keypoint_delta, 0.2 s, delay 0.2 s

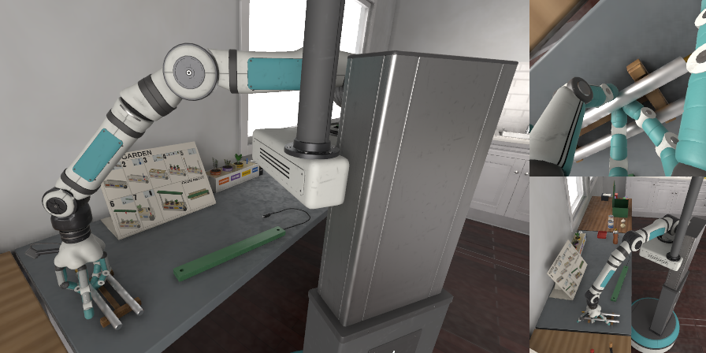R -439 522 545, 0 100 0, 63 0 77, 11, tips 0 -13 146, 105 -34 136, 7 12 145, -7 12 145, -106 -34 135. Base. Camera 547, 1 35 94, 100 -4 0

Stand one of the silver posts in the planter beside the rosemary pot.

R500489501503500503498500496t500528478i495502504m488477483r511478483l510503507 B500500500
